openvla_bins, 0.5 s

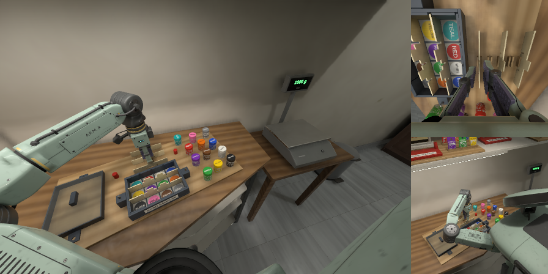R -247 84 592, 0 77 64, -48 -56 68, 16. Base. Camera 1354, 0 -77 -64

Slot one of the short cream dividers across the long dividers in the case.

127 144 141 128 127 127 34 128 128 128
